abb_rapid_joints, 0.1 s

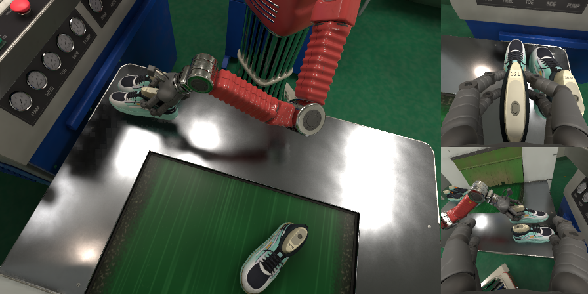R joints 60 30 -31 135 64 -81 120, 471 -14 321, 46 74 -49, 79 -59 -17, 126, tips 18 -74 147, 18 74 147, -18 74 147, -18 -74 147. L joints 42 39 -28 111 -126 71 -89, 616 171 119, 56 -46 -69, -63 -77 0, 24, tips 18 19 144, 18 -21 145, -18 -28 145, -18 27 144. Torso joints 321. Camera 654 645 753, -22 -33 -92, -88 48 4
T_ROB_R: MoveAbsJ [60.0,30.0,-30.7,135.1,64.3,-81.5,119.8], vmax, fine, tool0;
T_ROB_R: g_MoveTo 126.1;
T_ROB_R: Set_thumb [18.4,-73.8,146.7];
T_ROB_R: Set_index [18.4,73.6,146.7];
T_ROB_R: Set_middle [-18.4,73.6,146.7];
T_ROB_R: Set_ring [-18.4,-73.6,146.7];
T_ROB_L: MoveAbsJ [42.0,38.5,-28.0,111.3,-126.1,71.2,-89.2], vmax, fine, tool0;
T_ROB_L: g_MoveTo 23.7;
T_ROB_L: Set_thumb [18.5,19.1,143.7];
T_ROB_L: Set_index [18.4,-20.6,144.5];
T_ROB_L: Set_middle [-18.4,-27.8,145.3];
T_ROB_L: Set_ring [-18.4,27.0,144.4];
Set_torso [320.6];

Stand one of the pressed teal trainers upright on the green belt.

T_ROB_R: MoveAbsJ [60.0,30.1,-30.7,135.2,64.2,-81.5,119.9], vmax, fine, tool0;
T_ROB_L: MoveAbsJ [41.3,40.9,-26.3,111.8,-123.5,70.7,-90.5], vmax, fine, tool0;
T_ROB_L: g_MoveTo 9.0;
T_ROB_L: Set_thumb [18.5,-3.4,132.8];
T_ROB_L: Set_index [18.4,13.6,125.2];
T_ROB_L: Set_middle [-18.4,12.0,126.7];
T_ROB_L: Set_ring [-18.4,-11.1,126.6];
